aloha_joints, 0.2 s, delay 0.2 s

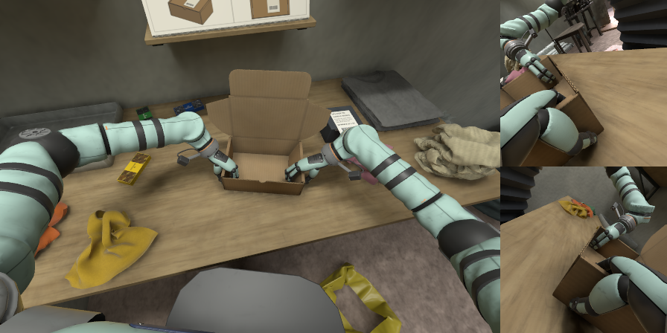R joints 42 37 -37 83 119 -89 -28, 449 -108 827, -21 14 -97, 3 99 14, 26, tips 12 29 105, 18 66 105, 4 68 104. L joints 66 49 -78 83 136 -67 -40, 434 118 817, -26 3 -97, 7 100 1, 4, tips 12 -28 104, 17 -45 104, 4 -44 104. Torso joints 258. Base. Head 6 49. Camera 126 7 1373, 56 7 -83, 10 -100 -1
[1.148, 0.848, -1.363, 1.454, 2.381, -1.172, -0.706, 0.04, 0.012, -0.028, 0.104, 0.017, -0.045, 0.104, 0.004, -0.044, 0.104, 0.736, 0.645, -0.649, 1.452, 2.081, -1.547, -0.493, 0.32, 0.012, 0.029, 0.105, 0.018, 0.066, 0.105, 0.004, 0.068, 0.104, 0.258, 0.000, 0.000, 0.000, 0.099, 0.861]

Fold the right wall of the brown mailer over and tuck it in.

[1.146, 0.844, -1.362, 1.452, 2.385, -1.173, -0.707, 0.00, 0.014, -0.056, 0.090, 0.016, -0.035, 0.099, 0.004, -0.038, 0.102, 0.840, 0.628, -0.773, 1.456, 1.984, -1.603, -0.339, 0.21, 0.014, 0.032, 0.104, 0.018, 0.068, 0.105, 0.004, 0.070, 0.104, 0.257, 0.000, 0.000, 0.000, 0.101, 0.859]
